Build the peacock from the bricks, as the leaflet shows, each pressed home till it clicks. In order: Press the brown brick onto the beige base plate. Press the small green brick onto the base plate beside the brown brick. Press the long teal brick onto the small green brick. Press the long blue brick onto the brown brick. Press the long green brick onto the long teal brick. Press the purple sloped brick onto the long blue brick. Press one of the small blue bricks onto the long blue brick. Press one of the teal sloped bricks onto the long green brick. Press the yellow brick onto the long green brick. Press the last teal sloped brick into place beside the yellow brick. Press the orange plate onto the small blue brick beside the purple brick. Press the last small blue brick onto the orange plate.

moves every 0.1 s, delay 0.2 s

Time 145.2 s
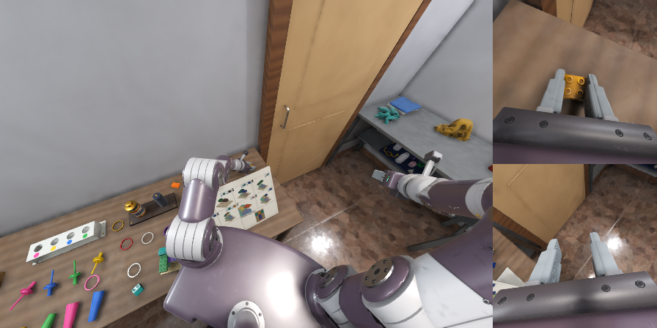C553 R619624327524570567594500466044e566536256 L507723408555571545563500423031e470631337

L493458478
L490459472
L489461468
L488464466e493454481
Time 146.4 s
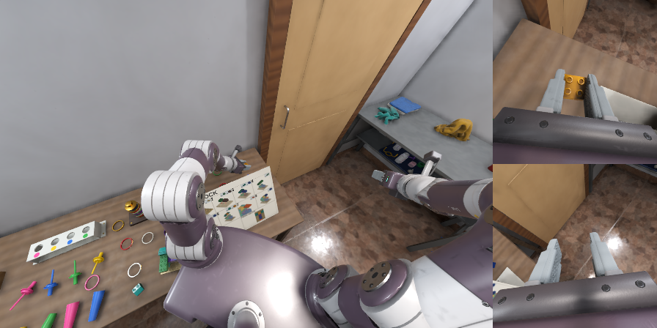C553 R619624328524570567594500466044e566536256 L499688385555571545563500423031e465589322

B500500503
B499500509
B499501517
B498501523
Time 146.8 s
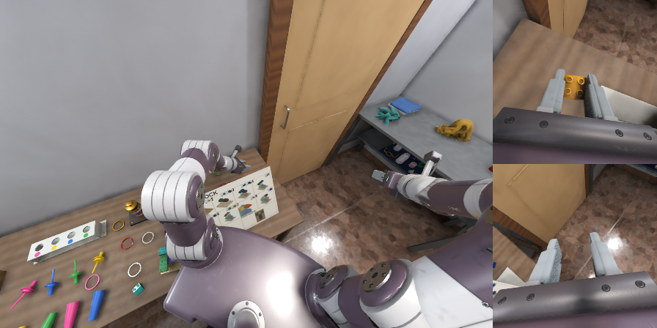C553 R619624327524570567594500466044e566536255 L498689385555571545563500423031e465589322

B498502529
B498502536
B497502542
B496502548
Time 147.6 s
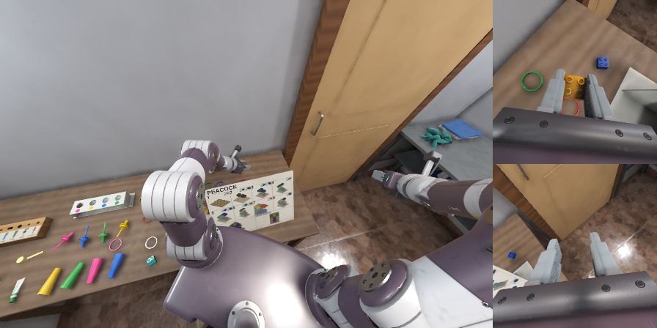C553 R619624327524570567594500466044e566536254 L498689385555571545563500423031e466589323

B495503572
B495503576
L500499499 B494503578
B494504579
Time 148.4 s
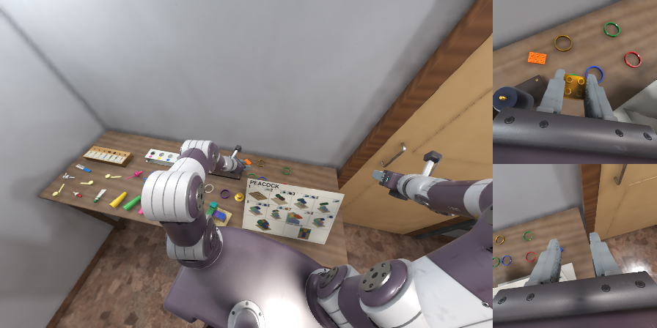C553 R619624327524571567594500466044e567536254 L498689385555571545563500423031e467589323

B494504584
B494504583
B494504582
B494504580
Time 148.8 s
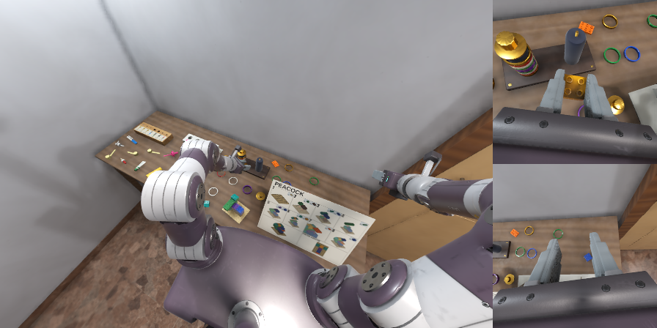C553 R619625327524571567594500466044e567536254 L498689385555571545563500423031e467589323

B494503577
B494503574
B495503570
B495503567
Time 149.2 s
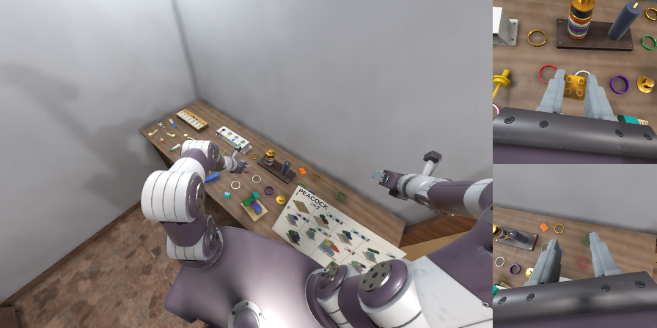C553 R619624327524571567594500466044e567536254 L499689385555571545563500423031e467589323

B496503562
B496503558
B496503553
B496502547
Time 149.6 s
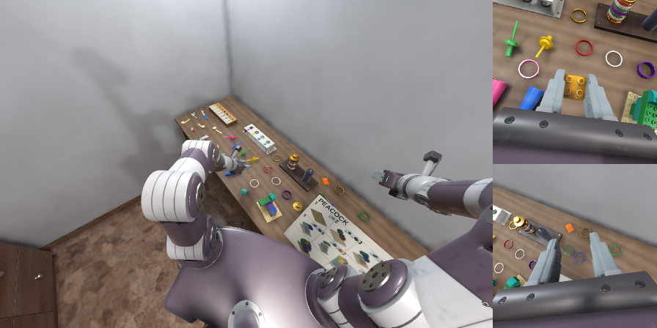C553 R619624328524571567594500466044e567536254 L498689385555571545563500423031e467589323

B497502541
B498501534
B498501528
B498501522
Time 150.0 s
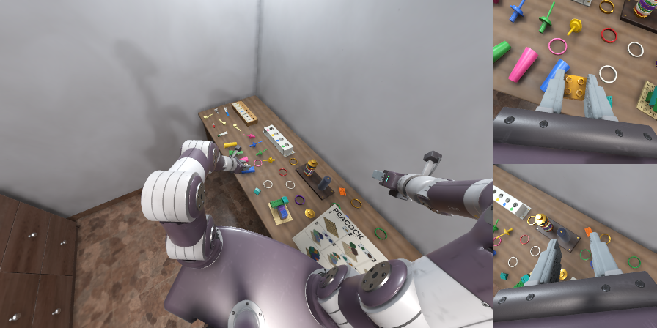C553 R619624327524570567594500466044e566536256 L499689385555570545563500423031e465589322

B499501515
B500501508
B499497503
B496486500
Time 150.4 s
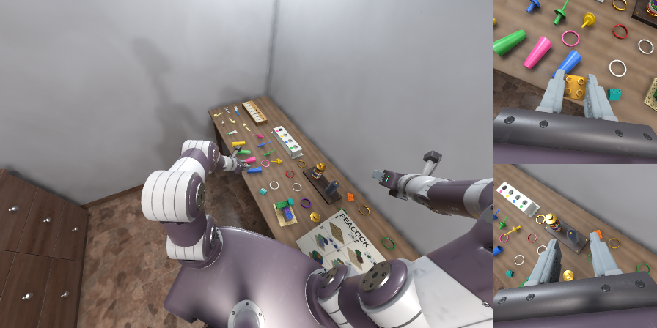C553 R619624328524571567594500466044e566536256 L498689385555571545563500423031e465589322

B491471500
B487458500
B485451500
B486450499
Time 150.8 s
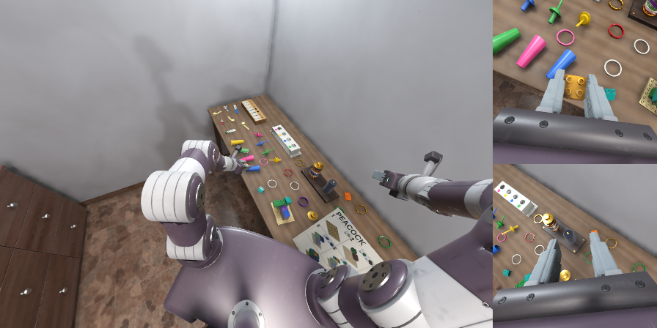C554 R620624327525571566594499466044e569536253 L500689384555570544563499423031e467589320

B487456499
B491468500
B495485500
hold
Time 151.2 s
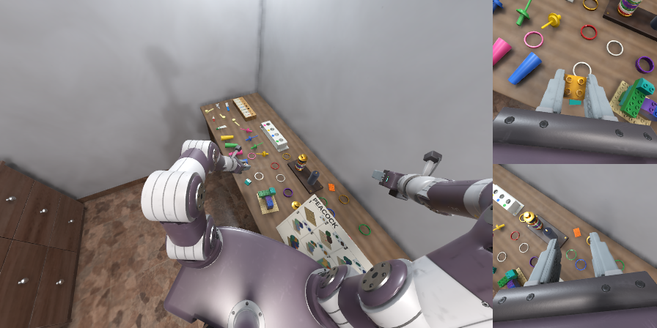C553 R618625328524570567594501466044e563536258 L497688386554571545563501423031e461589324

hold
hold
hold
hold
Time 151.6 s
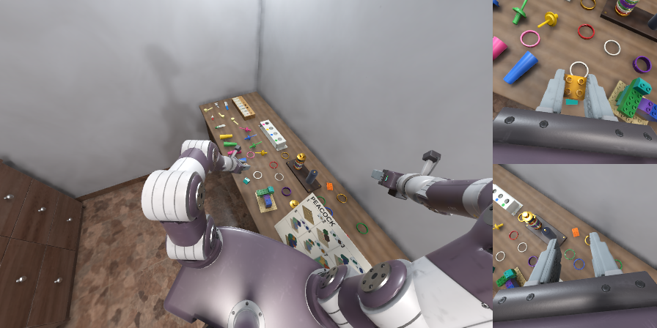C553 R619624328524570567594500466044e567536255 L499689385555570545563500423031e465589322

hold
hold
hold
hold
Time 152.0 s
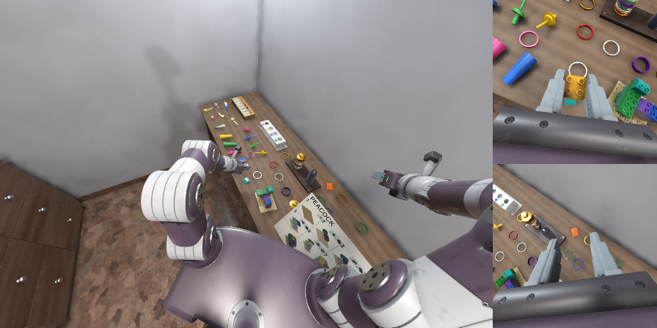C553 R619625328524570567594500466044e566536256 L498689385555571545563500423031e464589322

L511503488500506500500e504499502
L524508475500512500500e508499506
L532512467500516500500e512502506
L536513464500519500500e514506503
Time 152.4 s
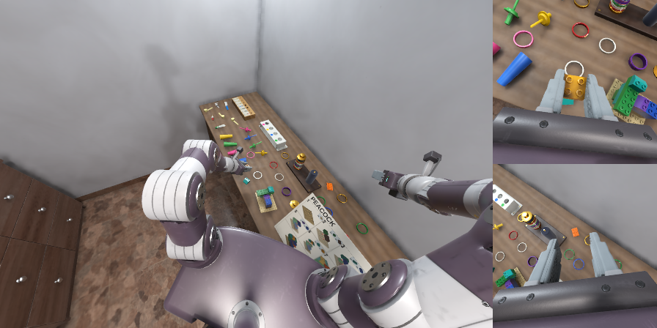C553 R619625328524570567594500466044e567537256 L502690382557571542559500419031e465589322

L537514461500520500500e516509500
L536513461500519499500e517510500
L528510468500515499500
L519507478500511499500
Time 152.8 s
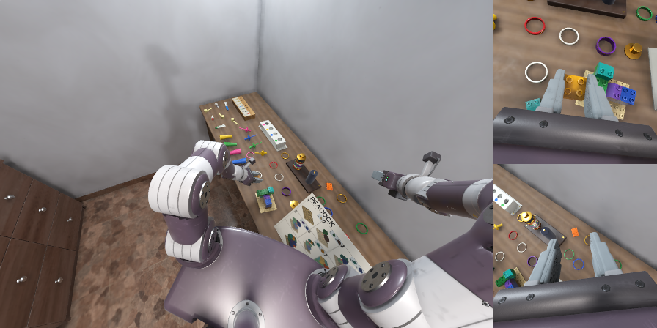C553 R619625327524570567594500466044e566536256 L517697366566571525535500406031e471592323

L510503489500506500500
L502500496
hold
hold
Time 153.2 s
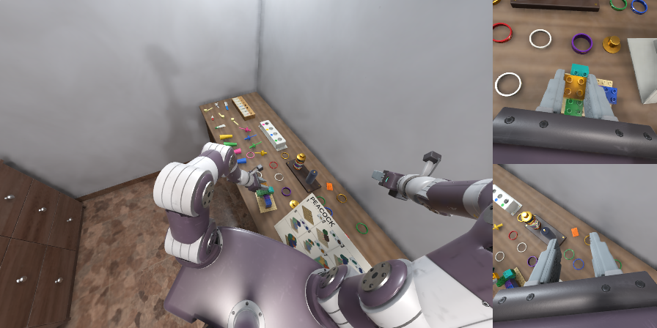C553 R619625328524570567594500466044e566536256 L524699359569571516522500402031e476594323

L504503495500501500500
L507507492e507505504
L505510494e506507506
L502512498
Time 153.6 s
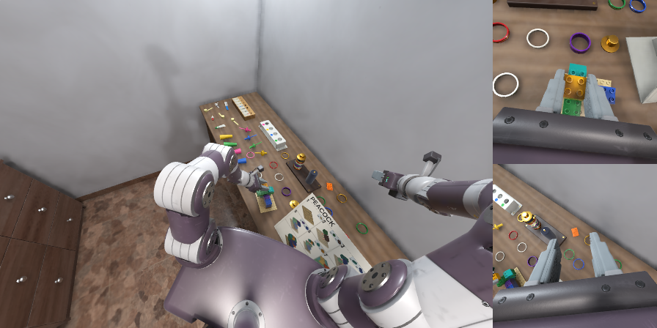C553 R619625327524570567594500466044e566537256 L525700357569571515521500402031e477595323

L500510500
L500507499
L500505499
L500503499
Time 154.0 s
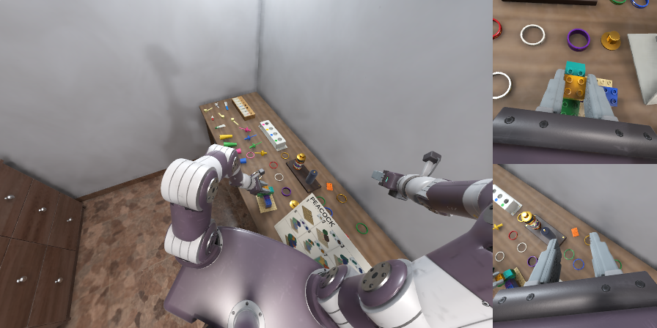C553 R619625327524570567594500466044e566537256 L526705357569571515521500402031e478599325

hold
hold
L499500500
L499501500
L499502499
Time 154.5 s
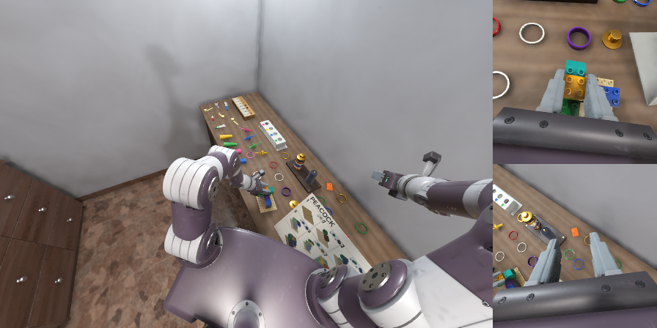C553 R619625327524570567594500466044e566537256 L526706357569571515521500402031e479600325

L500503499
L500505499
L500506500
L501509500500500500500
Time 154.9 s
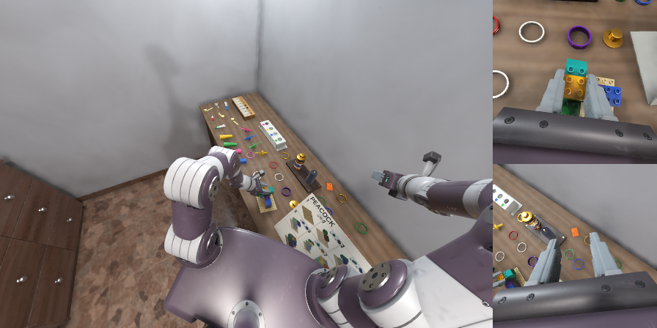C553 R619625327524570567594500466044e566537256 L526708357569571515521500402031e479601326

L502510500
L502511500
L502512500
hold
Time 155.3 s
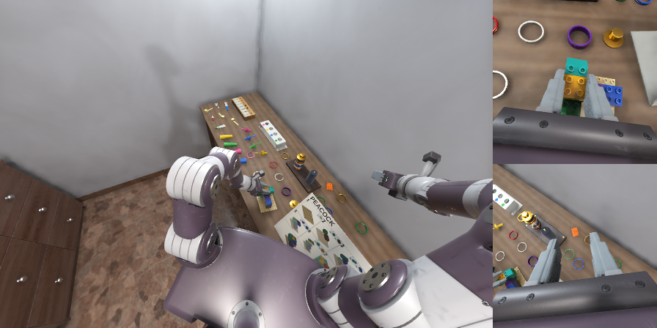C553 R619625328524570567594500466044e567537257 L527709358570570515521500402031e479603328

hold
L501508500
L500505499
L499502499
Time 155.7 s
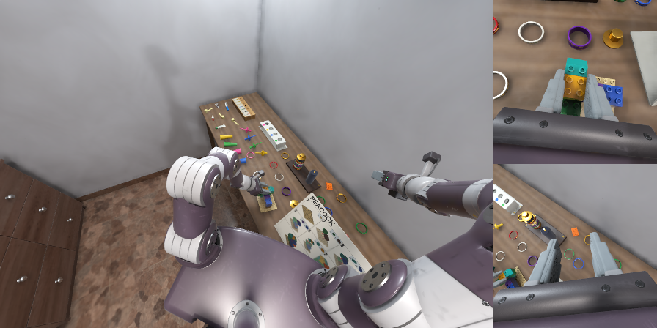C553 R619625328524570567594500466044e567537257 L527709358570570515521500402031e479603328

L499501499500500501512
hold
hold
hold
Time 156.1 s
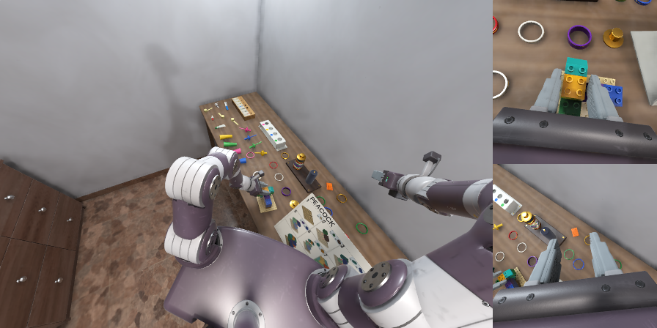C553 R619625328524571567594500466044e566537256 L526709357570570515521500402043e478602326

L499497499
L499487499
L498477499
L492471497
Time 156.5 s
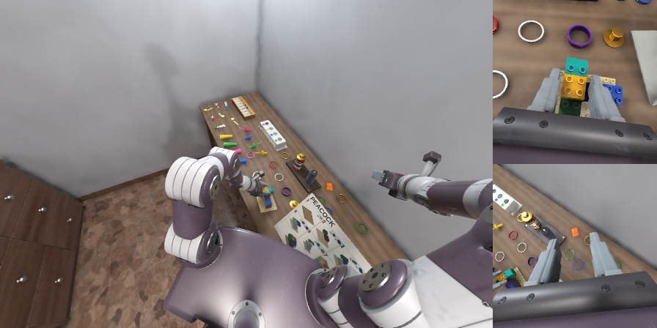C553 R619625327524570567594500466044e566536256 L526708357569571515521500402043e478602326

L487472496
L490483497
L496494499
hold
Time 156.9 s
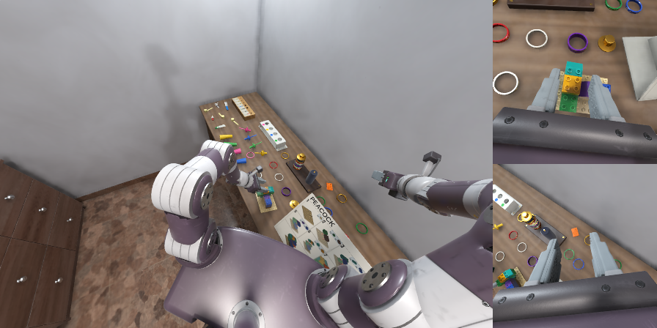C553 R619625328524570567594500466044e566537256 L523697356569571515521501402043e476592323

hold
L488500508499494501509
L475500518499488501500
L466500525499484502500
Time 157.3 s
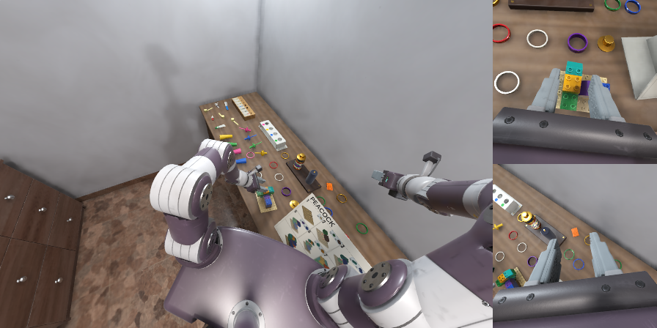C553 R619625328524571567594500466044e566537256 L522696356569571515522500402043e475591323

L461501529499482502500
L460507529499481502500
L461514528499480503500
L468525524498480503500
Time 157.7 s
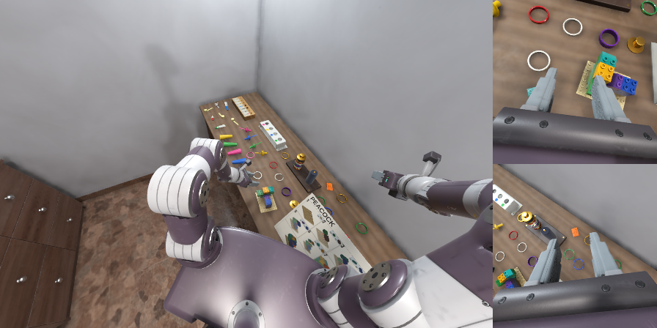C553 R619625328524570567594500466044e567537256 L510697366563573528541499409052e469590325

L476533518499480502500
L486532509499484502500e503526503
L493524503500489502500e505519503
L498512500500494502500
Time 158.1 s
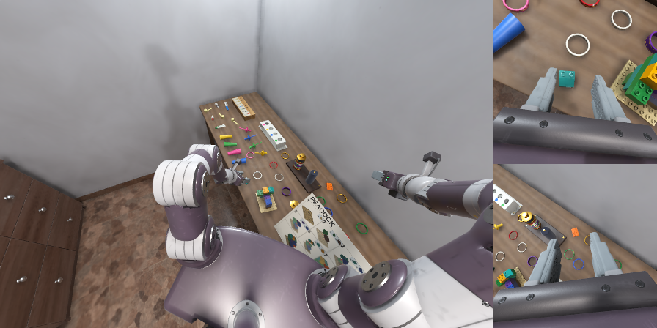C553 R619625327524570567594500466044e567536256 L495709377549575544568499427052e465599327

hold
hold
L499500499
L500501500
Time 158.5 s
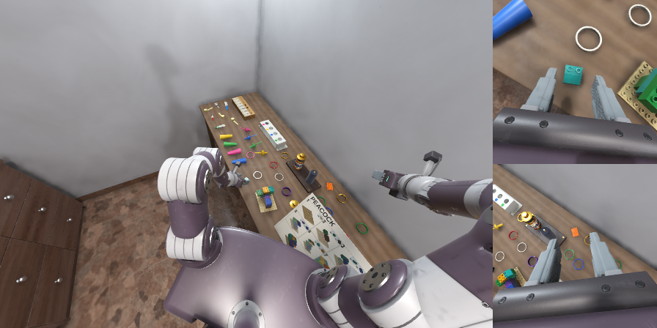C553 R619624327524570567594500466044e566536256 L495713378544577547573500432052e467603328

L504506505
L509510509
L511512511501499500500
L509513510
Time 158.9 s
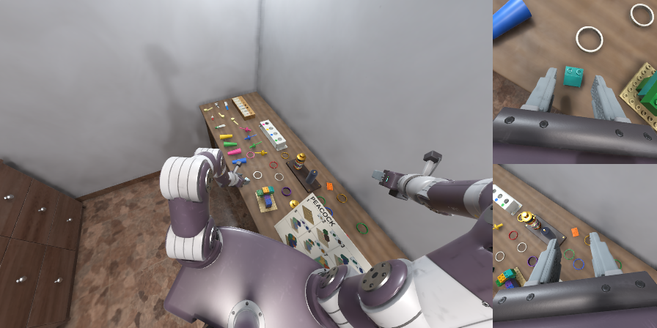C553 R619624328524570567594500466044e566536256 L496715380544577547573500432052e467605329

L505514505
L502514501
L500511499
L499507499
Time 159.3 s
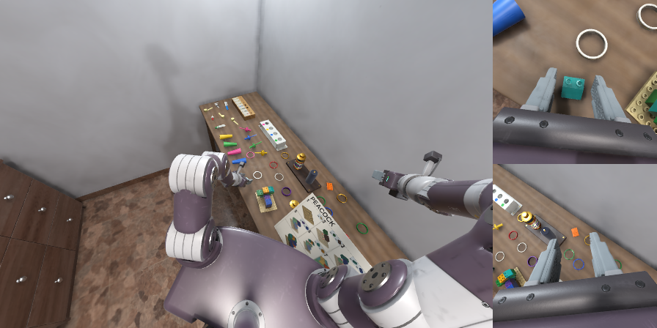C553 R619624327524570567594500466044e566536255 L499722383543576548574500432052e470612330

hold
hold
hold
L500499499500500500460
L500499499500500500460
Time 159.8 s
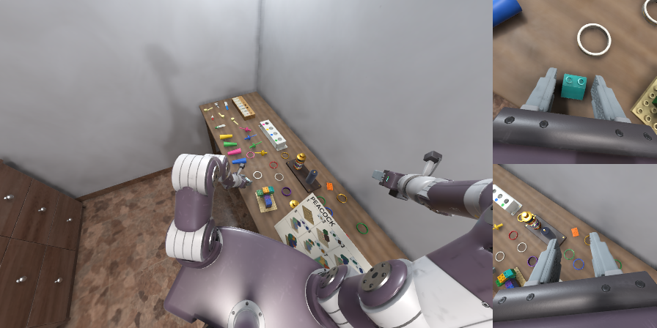C553 R619624327524570567594500466044e566536256 L499724383543576548574500432052e470615331

L499499500500500500466
hold
hold
hold
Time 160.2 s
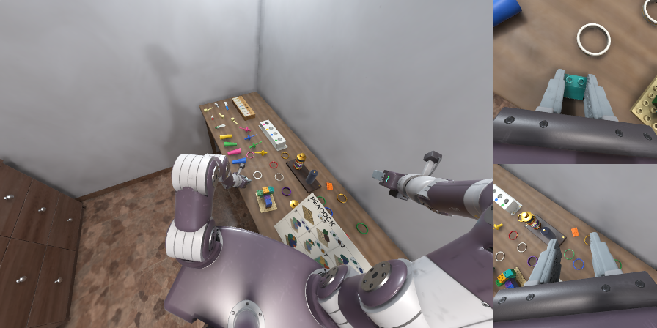C553 R619624327524570567594500466044e566536256 L499724383543576548574500432031e470615331

hold
L500499499
L500499498
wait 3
L500484499
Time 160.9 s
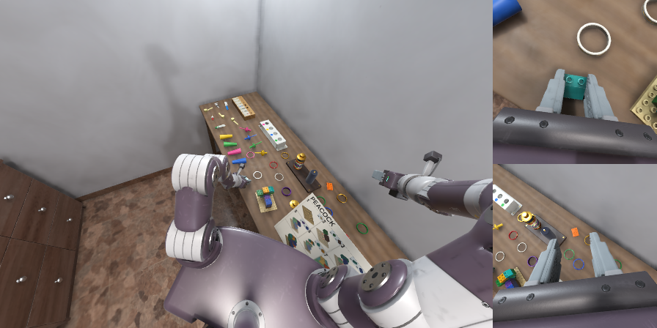C553 R619624327524570567594500466044e566536256 L499724383543577548574500432031e470615331

L500467499500501500500
L502459495500507500500
L506459490500514500500
L511465482500518500500
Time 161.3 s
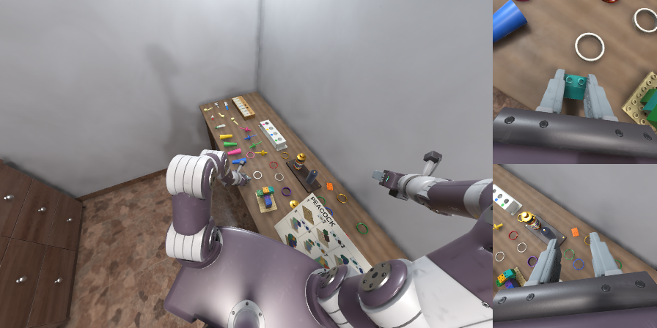C553 R619625327524570567594500466044e566536255 L499715382544576547573501431031e470609330

L516471474499519500500
L520479467499520499500
L523487463500520499500
L524493460500520500500
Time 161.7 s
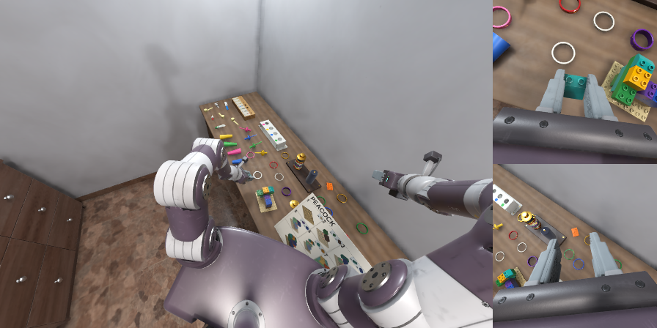C553 R619624327524570567594500466044e566536256 L504701374554577535553501415031e469594328

L523497461499519500500
L518499469499515500500
L512500478500510499500
L506500487500506499500
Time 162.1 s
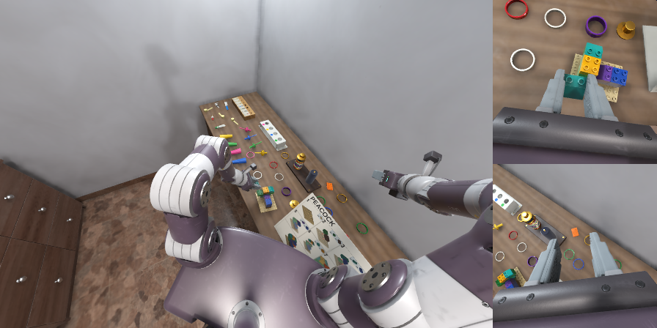C553 R619624328524570567594500466044e566536256 L514699358561577518528501404031e473589326

hold
hold
hold
L503503501
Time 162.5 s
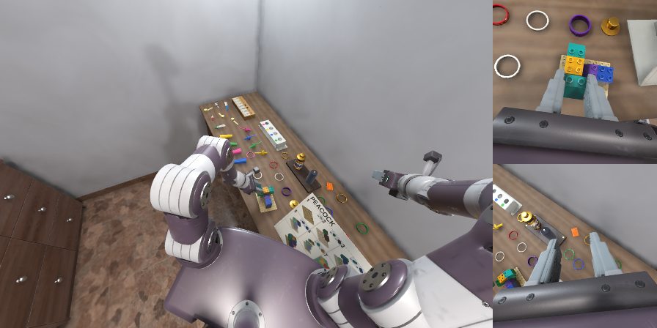C553 R619624328524570567594500466044e566536256 L516699354563576514521500402031e474589325

L507507502
L505510502
L501511500
L500509499
L500507499
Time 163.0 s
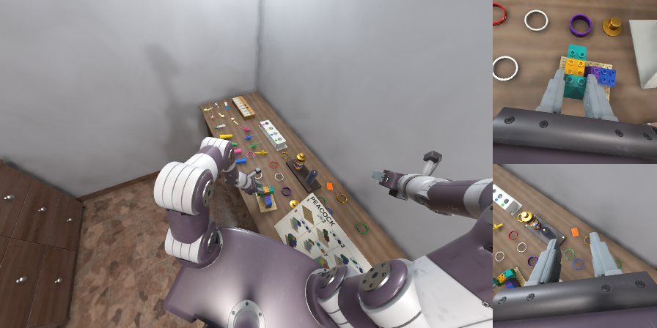C553 R619625328524570567594500466044e566536256 L518702355563576514521500402031e476592326

L500505500
L500503500
hold
hold
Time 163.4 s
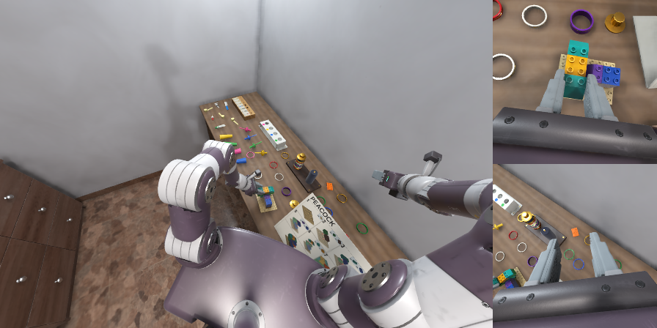C553 R619624327524570567594500466044e566536256 L519706355563576514521500402031e476595327

hold
L499500499
L499501499
L500502499
L500503500
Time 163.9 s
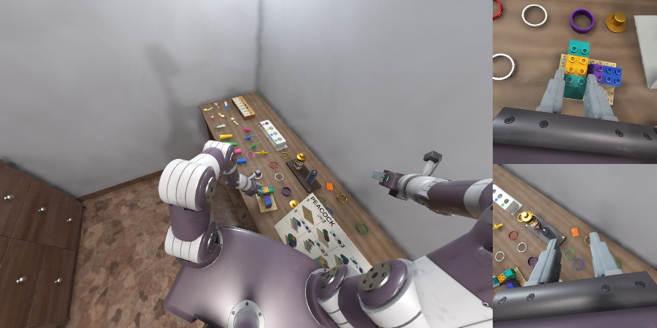C553 R619624327524570567594500466044e566536256 L519706355563576514521500402031e476596327

L501504500
L502506500
L503509500
L504510500
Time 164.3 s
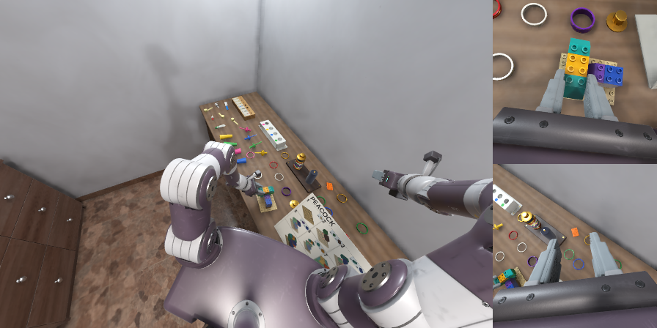C553 R619624328524570567594500466044e566536256 L519708356563576514521500402031e476597328

L503511499
L504512499
hold
hold
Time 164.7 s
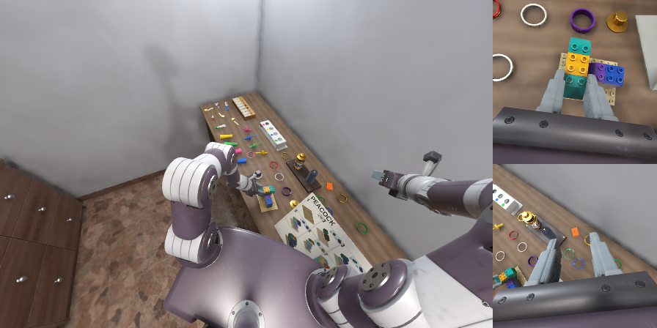C553 R619624328524570567594500466044e567536257 L520708357564576514521500402031e477599329

L501508499
L499504498
L498502498
L497501498499500502512
